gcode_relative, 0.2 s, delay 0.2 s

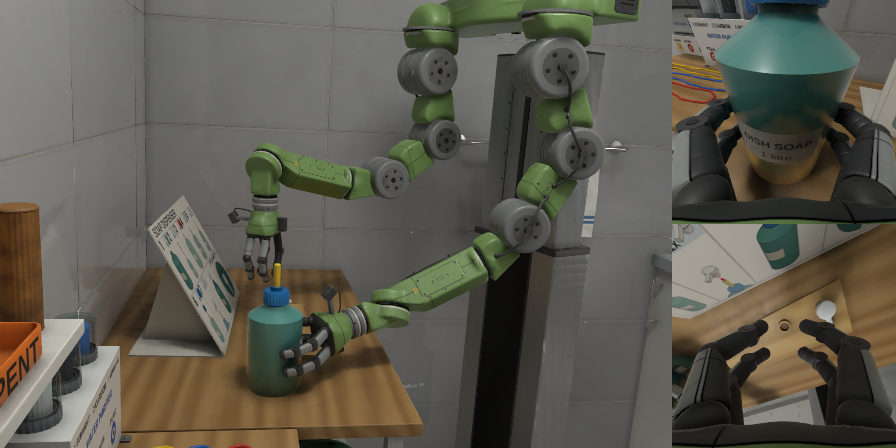R 492 -207 907, 0 0 -100, -70 -72 -1, 34, tips 19 -25 146, 18 25 146, -18 25 147, -18 -25 146. L 579 99 849, 98 2 -21, 2 -100 0, 92, tips 18 54 147, 18 -54 147, -18 -53 147, -18 54 147. Base. Camera 991 1092 1308, -46 -87 -20, -89 46 5

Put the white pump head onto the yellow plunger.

T1 G91 G1 X-14.5 Y-18.8 Z-10.7 A-0.2 B0.0 C5.5 S33.8
T2 G91 G1 X0.0 Y0.0 Z0.0 A0.0 B0.0 C0.0 S77.1
